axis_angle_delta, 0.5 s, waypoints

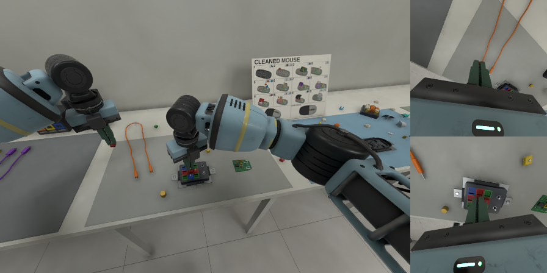R 509 53 50, -1 2 -100, 54 -84 -2, 3. L 550 303 130, 0 1 -100, 54 -84 0, 3. Base. Head 0 43. Camera 215 0 458, 73 0 -68, 0 -100 0

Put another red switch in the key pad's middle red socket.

right position: 0.0 0.0 -0.2; rotation: 0.74 0.67 0.00 0.7; gripper: 0.3
left position: 0.0 0.0 0.0; gripper: 0.2
base: 0.0 0.0 0.0
head: 0.0 -0.1
